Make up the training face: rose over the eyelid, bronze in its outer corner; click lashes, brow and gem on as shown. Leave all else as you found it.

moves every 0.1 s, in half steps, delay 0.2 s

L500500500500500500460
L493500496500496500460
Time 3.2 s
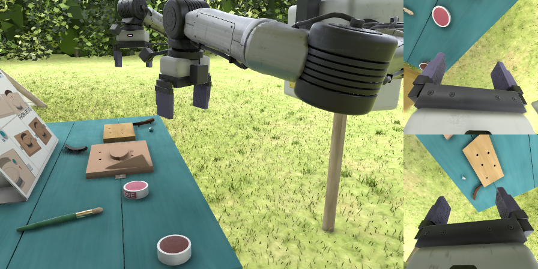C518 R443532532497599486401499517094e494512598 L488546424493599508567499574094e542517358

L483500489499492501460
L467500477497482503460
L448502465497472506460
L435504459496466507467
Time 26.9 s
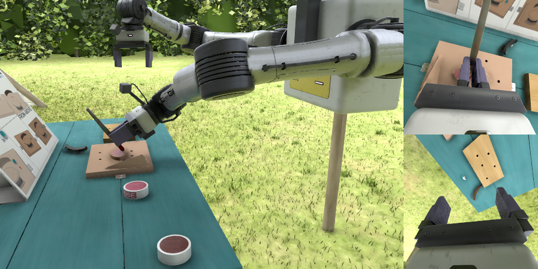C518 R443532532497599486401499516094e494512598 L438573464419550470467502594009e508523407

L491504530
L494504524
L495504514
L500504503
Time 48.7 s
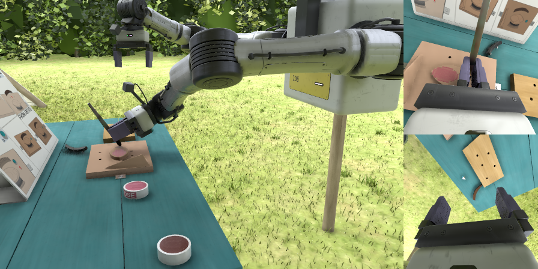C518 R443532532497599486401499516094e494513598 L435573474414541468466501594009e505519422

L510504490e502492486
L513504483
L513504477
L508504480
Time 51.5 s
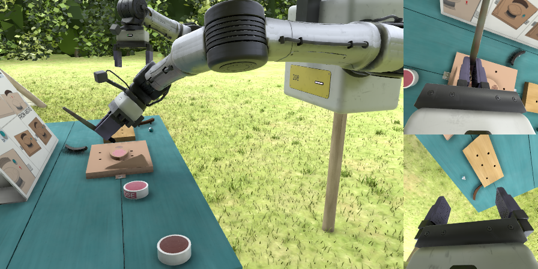C518 R443532532497599486401499517094e494512598 L436564447431568475464497593009e512509396

hold
hold
L499500486501500496500
L502498466504498490500
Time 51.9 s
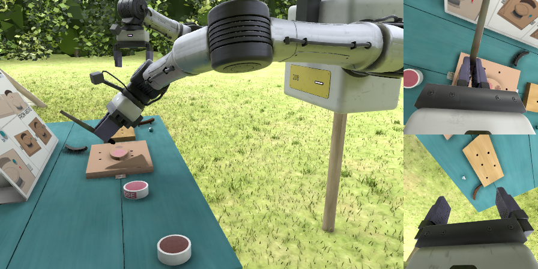C518 R443532533497599486401499517094e494512598 L436565445432570476463497593009e514508393

L503496435506498481500
L505496412512498473500e529488448
L506500396514496467500e535488445
L507506392516494465500
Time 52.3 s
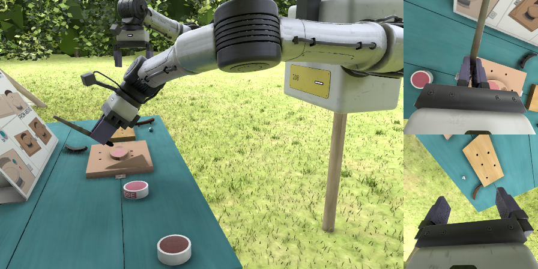C518 R443532533497599486401499517094e494512598 L436565438438575477462497593009e516508388

L509516394514494464500
L509522396514494464500
L509530402514494464500
L509536408513496466500
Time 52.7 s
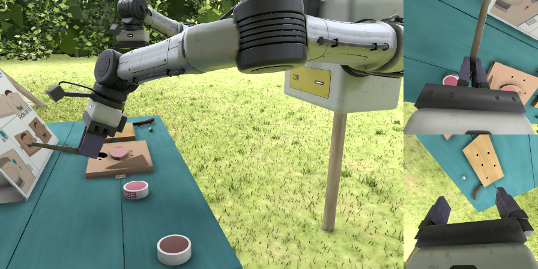C518 R443532532497599486401499517094e494512599 L438566413463592485458498591009e522508378

L507548425510496471500
L504562446508496480500
L503568473504498490500
L501564490501500496500
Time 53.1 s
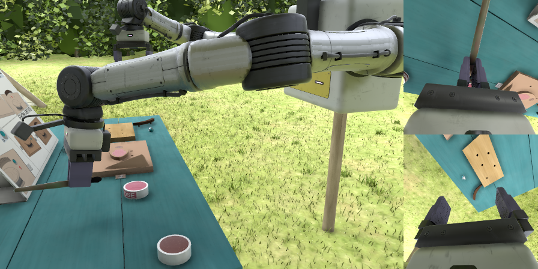C518 R443532532497599486401499517094e494512599 L439575395485599493454500589009e524514376

L500546497
L500526500
L499510501
hold
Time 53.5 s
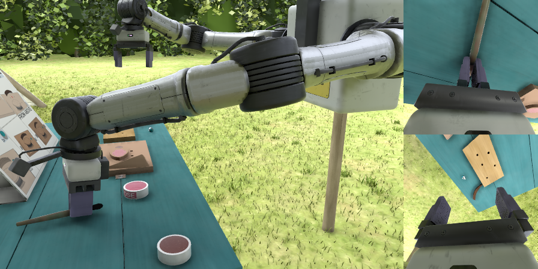C518 R443532533497599487401499517094e494512599 L440587393489599494454500589009e522522378

hold
hold
L500500500500500500514
hold
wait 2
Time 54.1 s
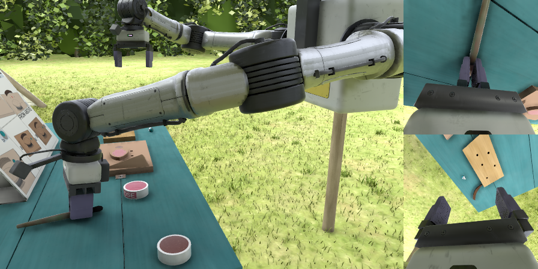C518 R443532532497599486401499517094e494512598 L439588393489599494454500589009e522522378

hold
hold
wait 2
L500486500
L500470500
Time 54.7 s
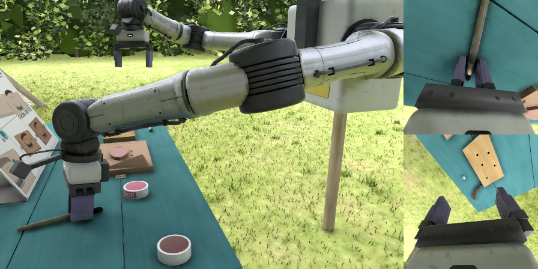C518 R443532532497599486401499517094e494512598 L439588393489599494454500589023e522522378

L501442499
L504418498
L514402502
L524398506e522440477
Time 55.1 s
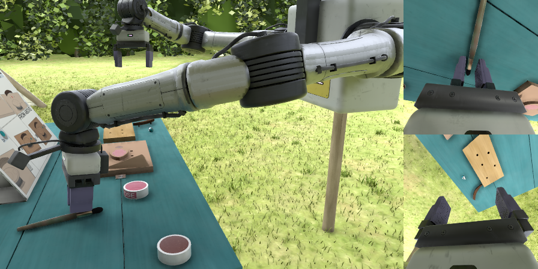C518 R443532533497599486401499517094e494512599 L440584393489599494454500589023e523519377

L541400511e531438469
L557406515e540442463
L576422518
L583442520
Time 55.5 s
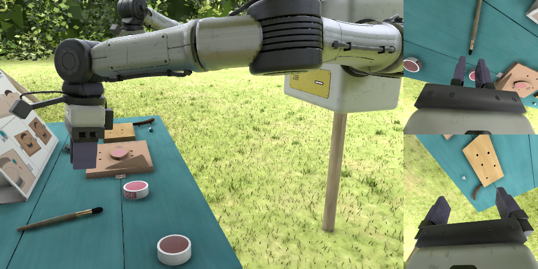C518 R443532532497599486401499517094e494512599 L445560394488599494454500589023e528507372

L571468517
L550486514
L524496509
hold
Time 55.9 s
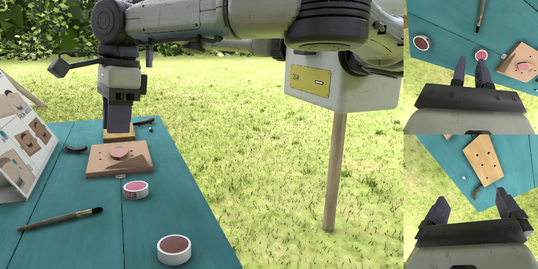C518 R443532532497599486401500516094e494512599 L460547398488599494454500589023e538499363

hold
hold
hold
B500497506
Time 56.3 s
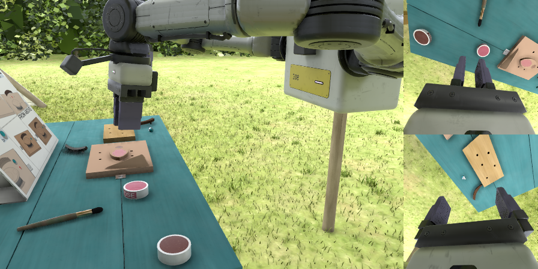C518 R443532532497599486401499517094e494512599 L463547399488599494454500589023e540499361

B500490516
B500483528
B500476540
B499470550
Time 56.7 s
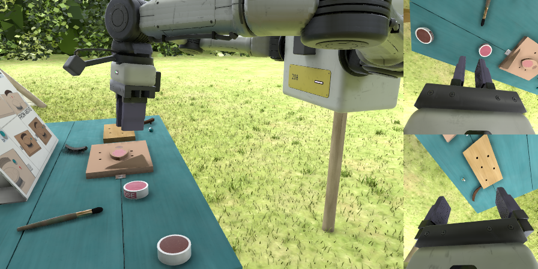C518 R442532530498599486401500514094e491512598 L466547397489599494452500587023e542499362

B497464559
B495459566
B493455573
B490452577
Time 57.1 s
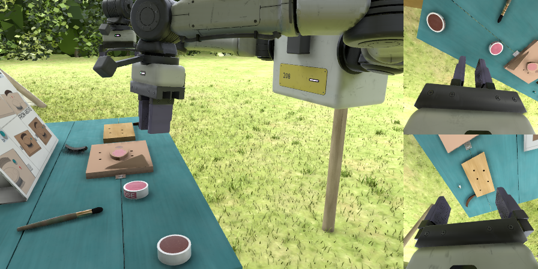C518 R435532519500599486400500498094e475512594 L479547391490599492439500579023e558499367

B487451580
B484452580
B482454579
B480457576
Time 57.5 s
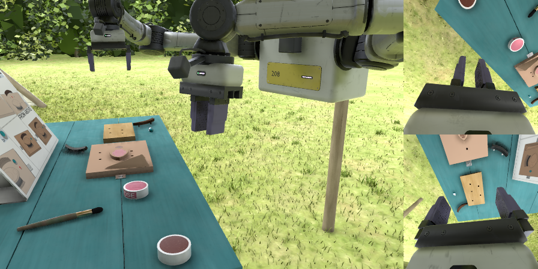C518 R431532504503599487403500475094e453512586 L503547389492599490422500563023e585499383

B478460572
B479465565
B480471557
B482478548
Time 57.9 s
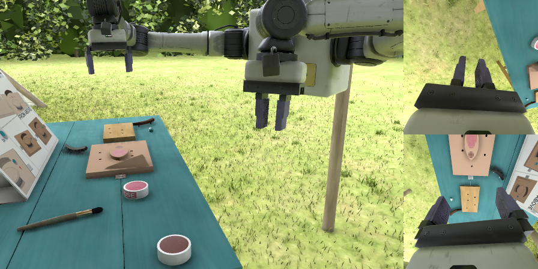C518 R435532491506599487410500457094e439512574 L528547393494599489412500547023e612499406

B486483538
B490488527
B494494515
hold
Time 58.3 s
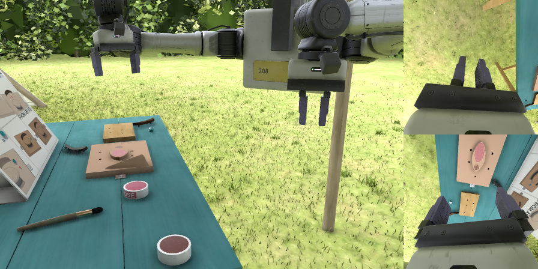C518 R442532482508599489418500443094e433512565 L550547400496599488405500532023e629499425

hold
hold
hold
hold
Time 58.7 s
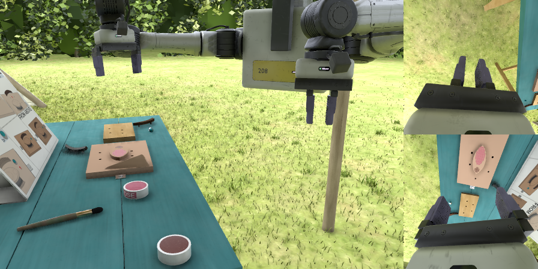C518 R443532481508599488419499442094e432512563 L552547400496599488405500531023e632499428

hold
hold
R492500500500504500486
R480502501500510500500
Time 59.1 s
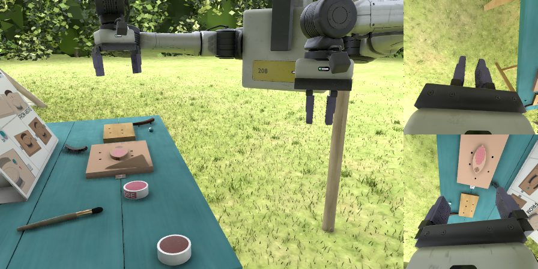C518 R443532481508599488419499442094e432512563 L552547400496599488405500531023e632499428

R462506500499520501500
R448510498497528500500
R439516498496532502500
R438522500496534502500
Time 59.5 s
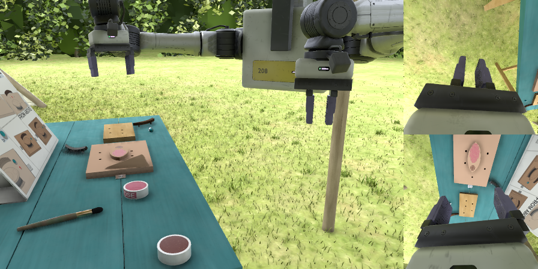C518 R437533481506599487413499451083e432512564 L552547400496599488405500531023e632499428

R441530499496536502500
R443536499496536502500
R446542499496536502500
R448550501494536500500
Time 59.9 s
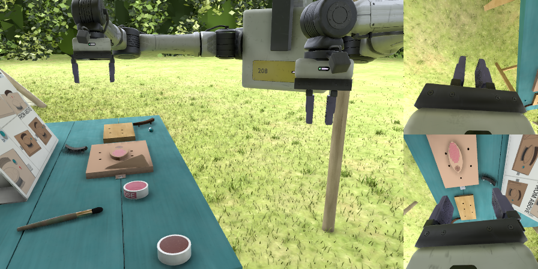C518 R424538481502599483403497474080e432514567 L552547400496599488405500531023e632499428

R452558499494536500500
R457564499493534499500
R460572499493534499500
R462578500493534499500
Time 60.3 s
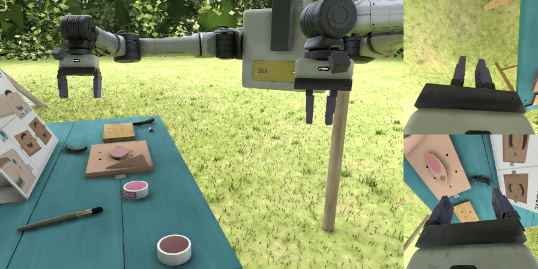C518 R414549481497598480400497501080e431518568 L552547400496599488405500531023e632499428

R467580500494534497500
R473576500494530497500
R482558499494522500500
R487536499496514502500
